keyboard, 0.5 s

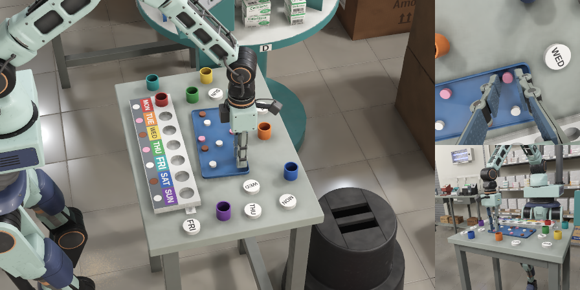R 38 1297 1261, -1 100 -1, 15 -1 -99, 26. Camera 1329, -1 71 71, 100 1 0

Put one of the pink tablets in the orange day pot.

> f3 x11
